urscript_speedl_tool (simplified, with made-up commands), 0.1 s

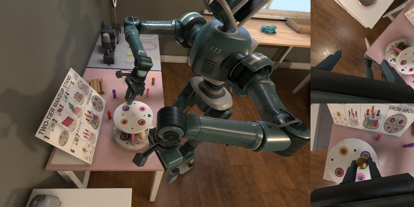R -83 608 567, -32 94 -14, -44 -1 90, 30. L 58 512 218, 0 100 0, -45 0 89, 110. Base. Camera 836, 6 74 67, 100 -8 0

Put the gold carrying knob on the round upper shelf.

right: speedl(in_tool([-0.020, -0.137, 0.008, 0.09, -0.02, -0.18]), a=5)
right: rq_move(254)
left: speedl(in_tool([0.000, 0.000, 0.000, 0.00, 0.00, 0.00]), a=5)
left: rq_move(0)
set_base([0.000, 0.000, 0.00])
